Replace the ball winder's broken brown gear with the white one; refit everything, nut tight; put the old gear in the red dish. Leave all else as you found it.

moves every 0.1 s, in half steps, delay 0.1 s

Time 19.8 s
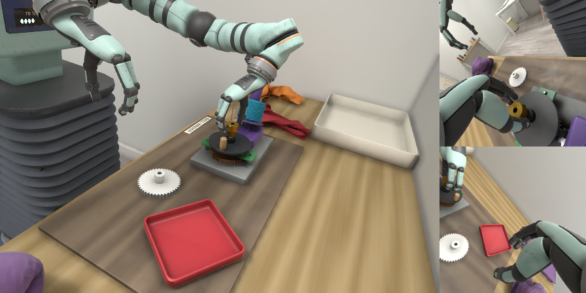C531 R463543342500600500590500457047t513510605i518569605m504569605e385487304 L512568384500600500576500565036t513485605i518437606m503436606e488531454

hold
Le504488499
Le508476504
Le508472504
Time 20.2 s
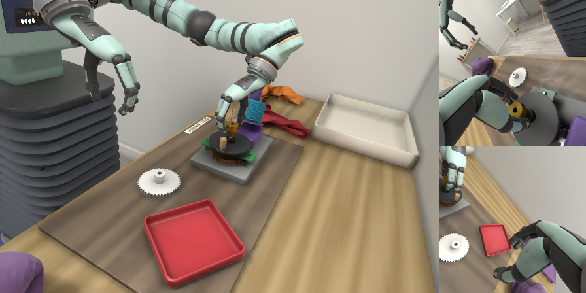C531 R463543342500600500590500457047t513510605i518569605m504569605e385487304 L512568383500600500576500565036t513485605i518437606m503436606e489530455

Lt500495500i500505500m500505500e507476502
Lt500494500i500506500m500506500
L497498502500498500500t500493500i500506500m500506500
Lt500496500i500506500m500506500
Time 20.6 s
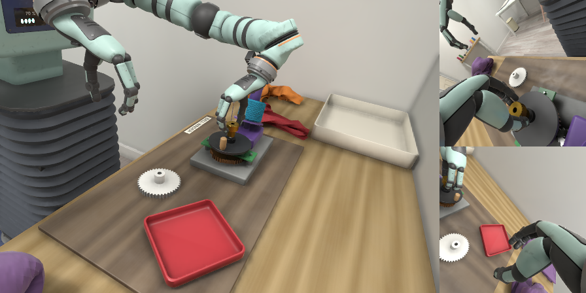C531 R463543342500600500590500457047t513510605i518569605m504569605e385487304 L512568383500600500576500565029t513482605i518440606m503439606e491525456

L498496501500486500500t500499499i500506499m500506499
L498496501500448500500i500506500m500506500
L497498500500414500500t500495499i500502499m500501499
L498496501500400500500t501489498i500504499m500502499
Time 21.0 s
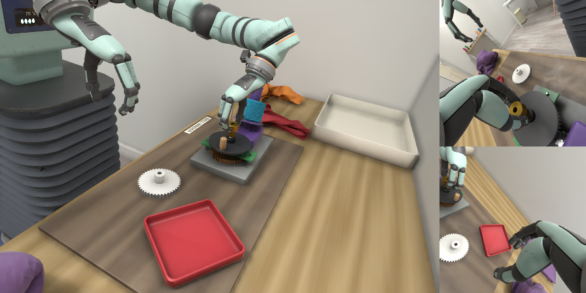C531 R463543342500600500590500457047t513510605i518569605m504569605e385487304 L512568383500600501562500578023t513482605i518446606m503445606e492527462

L500496503499398498500t501483496i499507497m500503498
L500498500499400498500t502483496i499509497m500505498
L499496498498400501500t502485496i499510497m500506498
L499496498498400501500
